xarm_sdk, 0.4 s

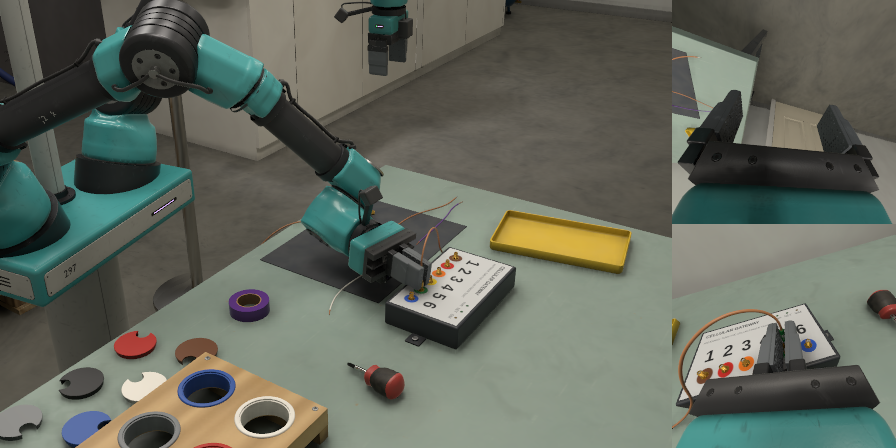R 812 -113 63, 93 -35 -12, -36 -93 0, 7. L 534 441 201, 0 0 -100, 0 100 0, 94. Camera 1147 -1067 684, -39 79 -47, 90 43 -2
right.set_servo_cartesian([812.4, -113.3, 63.0, -179.8, -83.3, -21.0])
right.set_gripper_position(65)
left.set_servo_cartesian([534.2, 440.8, 201.4, -180.0, 0.0, 179.9])
left.set_gripper_position(850)

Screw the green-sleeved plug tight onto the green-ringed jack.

right.set_servo_cartesian([812.0, -113.1, 62.4, -179.4, -83.3, -34.9])
right.set_gripper_position(201)
left.set_servo_cartesian([534.4, 440.4, 201.4, -180.0, 0.0, 180.0])
